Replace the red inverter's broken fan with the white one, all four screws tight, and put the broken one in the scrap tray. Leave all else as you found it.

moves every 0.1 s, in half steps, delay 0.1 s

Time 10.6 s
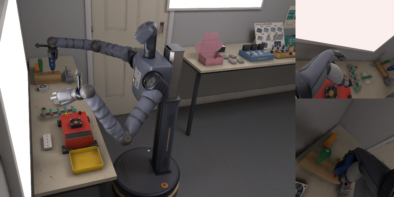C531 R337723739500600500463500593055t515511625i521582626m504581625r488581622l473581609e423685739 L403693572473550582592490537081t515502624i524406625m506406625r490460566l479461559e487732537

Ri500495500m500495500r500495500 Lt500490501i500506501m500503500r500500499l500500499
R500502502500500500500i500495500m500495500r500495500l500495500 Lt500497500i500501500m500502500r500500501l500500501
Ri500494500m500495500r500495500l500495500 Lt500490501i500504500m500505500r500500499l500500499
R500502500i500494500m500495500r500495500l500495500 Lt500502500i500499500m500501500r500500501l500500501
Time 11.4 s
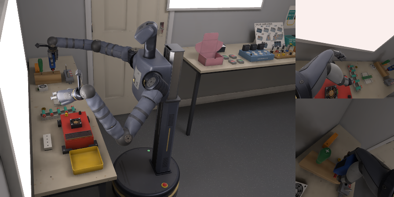C531 R337723739500600500463500593047t515508625i521570626m504570626r488569622l473568609e423685739 L403693572473550582592490537074t515498625i524409626m506409625r490460566l478461560e487732537

R500498500t502533494i499484495m500494497
R500478500t503543488i499477492m500490496
R500454500t502535489i499476491m500487495r500493498
R500438498t503539487i499470489m501481494l500494500
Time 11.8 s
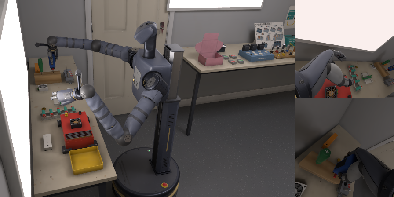C531 R337720739500600500463500593036t516518624i520569626m504569625r488566622l472566609e423684739 L403693572473550582592490537075t515498624i524409626m506409625r490460567l478461560e487732537

R502434498
R504434500m501483494r501494498
R506434500t500540486e500466494
R520424501502496500500e510462510
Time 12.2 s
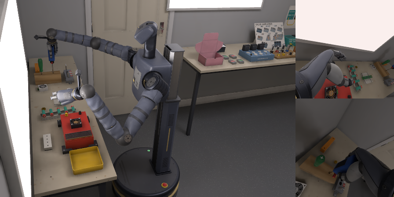C531 R337706739500600500463500593035t518517625i515567625m503566625r487562621l472560609e422679737 L403693572473550582592490537075t515498624i524409626m506409625r490460567l478461560e487732537

R538420507504492500500
R560444512502480500500t498540486i505471489r501496499
R576476510500468500500
R573494480500466500500
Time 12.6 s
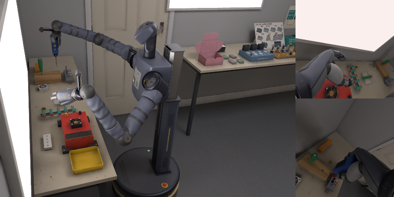C531 R347693741500600502453498588036t517517624i521567626m504567626r487562621l472560609e427674744 L403693572473550582592490537075t515498624i524409626m506409625r490460567l478461560e487732537

R562496440500468498500i496474490
R550496411500472498500
R541496399500474498500e498494496
R539496397500474500500t504540486i500472489m500482493
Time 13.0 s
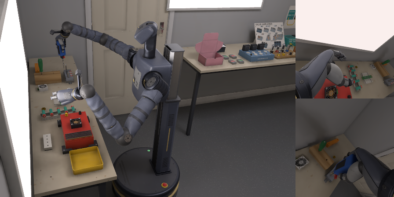C531 R360693727499600502434498575036t512517624i519567626m504568626r487560621l472560609e435677754 L403693572473550582593490537075t515498624i524409626m506409625r490460567l478461560e487732537

R541494401498476500500
R541496401498476498500e481490477
R539496397500476498500t505541486i494475490r500499500e485470476
R539494399500476498500e489456476
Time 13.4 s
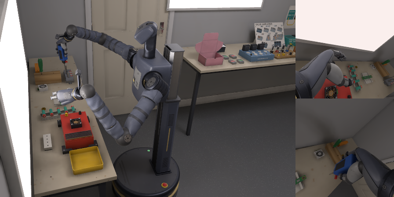C531 R368692705499600502421498561035t512516624i527565626m505568626r488559621l472560609e432675751 L403693572473550582592490537075t515498624i524409626m506409625r490460567l478461560e487732537

R539494401498476500500t507542486e489450470
R539494401498476500500e491446468
R541494403500476498500e487452460
R539494403500476498500t507541486i498473489e481468455
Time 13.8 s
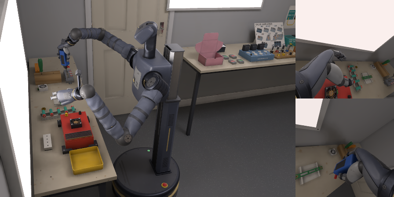C531 R377691683498600502411498545036t513516624i522566626m505568626r487558621l472560609e430664745 L403693572473550582592490537075t515498624i524409626m506409625r490460567l478461560e487732537

R539494401498476500500e479476449
R539494401498476500500e484464446
R539494403500476500500e486464442 L504498498
R541494403500476500500e484474436 L514498490502498502500
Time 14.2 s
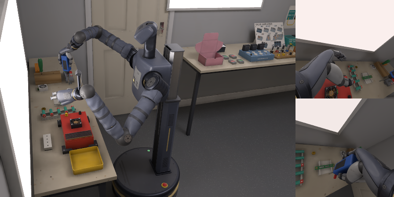C531 R385691661499600501404498528036t515516624i524566626m505568626r487558621l472560609e426657733 L403693572473550582592490537075t515498624i524409626m506409625r490460567l478461560e487732537

R541494401500474500500e482484432 L525500481504498504500
R539494401500474500500e484486430 L535500473506498508500
R539494403498476500500e488486428 L543500469506498508500
R539494403498476500500e492486428 L549498465506496508500
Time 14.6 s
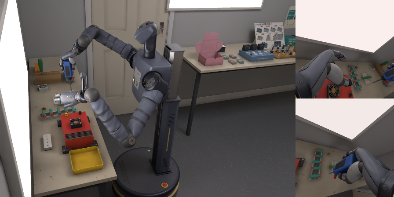C531 R393690639498600502400498509036t515516624i524566626m505568626r487558621l472560609e422652718 L409693567469546583592492538075t515498624i524409626m506409625r490460567l478461560e492735536

R539494403500476500500e494488424 L549498465506496510500
R539494403500476500500t507542486i495472488m500482492r500501501e498492422 L549500465506496510500
R539494403498476500500e502494424 L549500463508496508500
R541496403498476500500m500483492r501496499e506494424 L551500463508498508500
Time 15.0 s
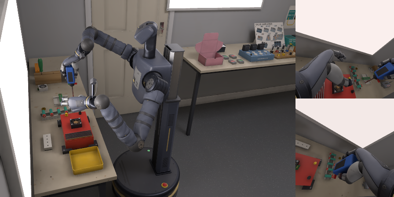C531 R402689616498600501400498491036t516516624i529565626m505568626r487559621l472560609e420650701 L419692559463539584591497541075t515498624i524409626m506409625r490460567l478461560e502740535

R539494403500476500500e510496422 L547500471508498510500
R539494403500476500500e514498422 L530510497506498508500
R539496403498476500500t507543486i488473488r500498499e516500424 L509518526504498506500
R537496407498476500500e520502425 L491516536
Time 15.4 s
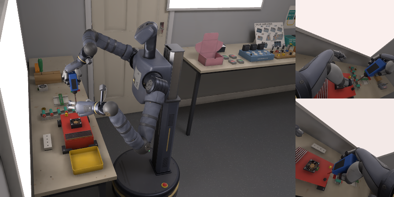C531 R411689594498600501404498472036t516515624i531564626m506568626r488555620l472560609e422649683 L427694556460532585590500543075t515498624i524409626m506409625r490460567l478461560e511745537

R536494413498478500500e522504429 L485512536
R530496429498482500500e520504443 L487510528
R521496451500488500500e517502462 L493508518
R509496478500494500500 L496504512
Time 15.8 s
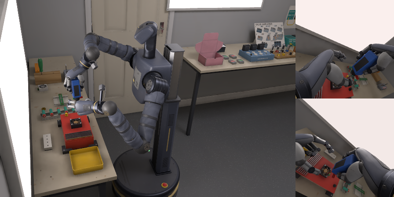C531 R418688576498600500409499458036t519516624i526566626m505566625r488554619l472560609e427649668 L424696563459532586590500543075t515498624i524409626m506409625r490460567l478461560e511749542

L498498506
hold
R500498502
L500502504
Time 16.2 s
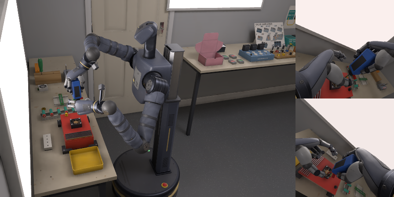C531 R418688575498600500410498457036t520516624i526566626m505566625r488554619l472560609e428650665 L424697564459532586590500543075t515498624i524409626m506409625r490460567l478461560e510749543

L491510524
Rt503542486m500484493 L481518545
L477518543502502500500
L477514529
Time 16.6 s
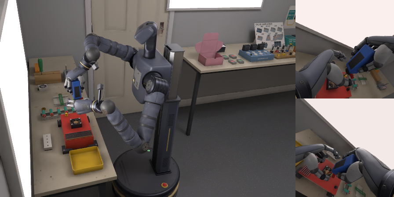C531 R418688575498600500410498457036t519516624i526566626m505566625r488554619l472560609e428650665 L421699570459531586590500543075t515498624i524409626m506409625r490460567l478461560e510751545

L480508511
L484502498
L484500492
L484500492t500496501
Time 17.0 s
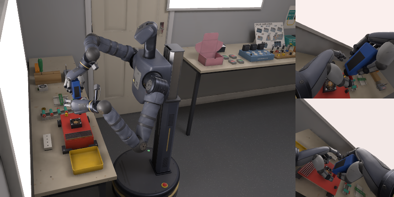C531 R418688575498600500410498457036t518516624i525566626m505567626r488554619l472560609e428650665 L417701572460531586591500542078t515501624i524409626m506409625r490460567l478461560e507751547

L490500496
L500500498
L518496495t500494501
Rt502542486i494470487 L536490487t500493501
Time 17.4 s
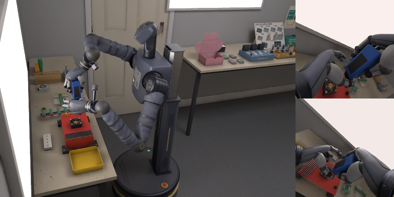C531 R418688575498600500410498457036t519516624i525566626m505566626r488554619l472560609e428650665 L416701571460531586591500542078t515501624i524409626m506409625r490460567l478461560e506751547

L543484463498500498500
L544484439496498496500t500500499e523484467
L552498433488496492500e535482465
R502500498 L560518438478496489500
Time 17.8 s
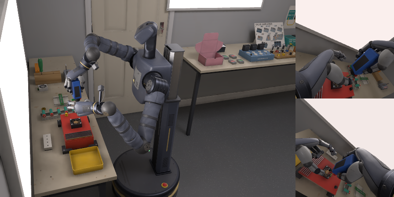C531 R418688575498600500410498457036t518516624i524566626m505567626r488554619l472560609e428650665 L425698561459534585590499544072t515496625i524409626m506409625r490460567l478461560e511749542

R514518488502500504500 L565532446472494485500
R525538477502500506500 L565538452470492483500
R523542479502500506500 L563540454470492483500
R512536490 L557538458472492485500
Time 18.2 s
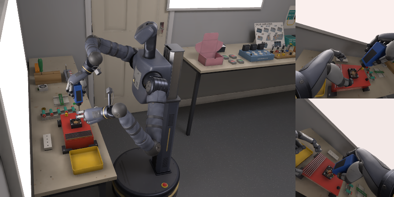C531 R421694571495600501410496457036t518516624i524566626m505567626r488554619l472560609e429651662 L439706548460556573587499549074t515498624i524409626m506409625r490460567l478461560e524746535

R504520498 L545530469478494489500
Rt502542486i496471487r500499500 L531520479484496490500
L518510490
L506504498498500498500
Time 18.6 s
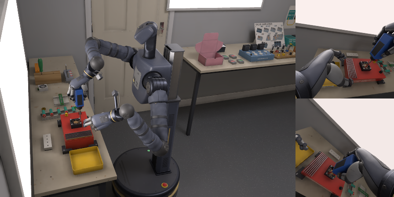C531 R422698570494600502410496457036t518516624i519566626m504566626r488553619l472560609e429654660 L448713541462569562585500553074t515498624i524409626m506409625r490460567l478461560e535744534

R500498500t501541486i502474490m501484492r500502501
Rt500541486m501484492r500504502
hold
Rt499541486
